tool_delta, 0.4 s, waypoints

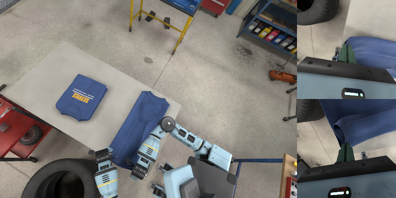R 90 1114 -57, 1 100 0, 47 -1 89, 3. L -115 1114 24, 0 100 2, 45 -2 89, 3. Base. Camera 2043, 14 91 38, 99 -15 0

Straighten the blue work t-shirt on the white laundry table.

R504481551500500501497 L504480551500500500497 B500500500
